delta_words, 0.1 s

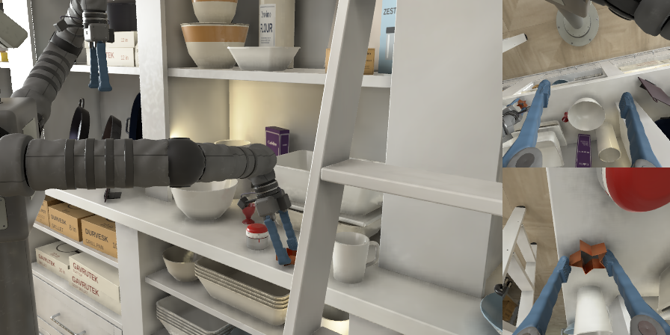R 99 508 1167, 33 93 -16, 44 0 90, 59. L -417 90 1341, 0 100 0, -47 0 88, 124. Camera 534, 0 23 97, 100 0 0

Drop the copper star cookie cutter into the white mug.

R right 3 up 19 near 2 ccw 1 close 14 L right 0
